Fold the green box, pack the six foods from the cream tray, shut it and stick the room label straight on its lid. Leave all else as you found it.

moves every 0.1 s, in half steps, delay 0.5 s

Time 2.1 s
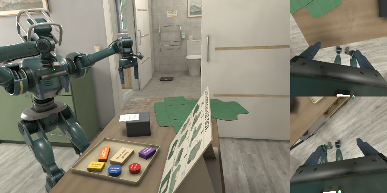C519 R393576494500600499439499420110e320534495 L469588583500600499439500421110e450546654

hold
R500496500 L500496500
R500484500e500484500 L500484500e500484500
R500470500e500468500 L500470500e500468500
R500458500e500460500 L500458500e500460500
R500450500e502458501 L500450500e498456499
R500450500e502456501 L500450500e498456499
R500458500e500458500 L500458500e500458500
R500460500e500458500 L500460500e500460500
R500460500e500460500 L500460500e500460500
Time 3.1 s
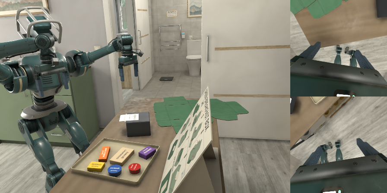C519 R393571494500600499439499420110e320530495 L469583583500600499439500421110e450542654

R500462500e500460500 L500462500e500462500
R500464500e500462500 L500464500e500462500
R500462500e500462500 L498462499e500462500
R500462500e500462500 L500462500e500462500
R500468500e498464499 L500468500e502464501
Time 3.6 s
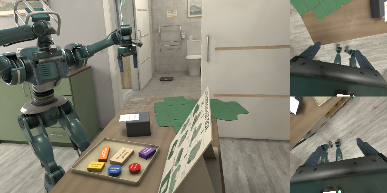C519 R393557494500600499439499420110e320516495 L469569583500600499439500421110e450528654

R500480500e498472496 L500482500e502472501
hold
hold
hold
hold
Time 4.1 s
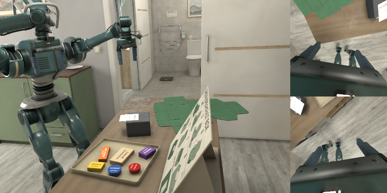C519 R393548494500600499439499420110e320507495 L469559583500600499439500421110e450519654

hold
L500498500
B501504501
R500500500 B502508502
B504513504
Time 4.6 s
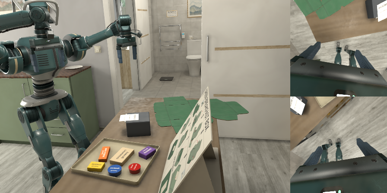C519 R393547494500600499439499420110e320504495 L469558583500600499439500421110e450516654

B505517505
B506521506
B507524507
B508527508
B509530509
B509532510
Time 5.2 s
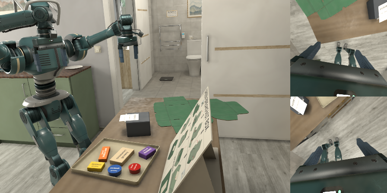C519 R397546496500600499440500420110e323504497 L471558585500600499440500420110e453516657

B510534510
B510536510
B511537511
B511537511
B511537511
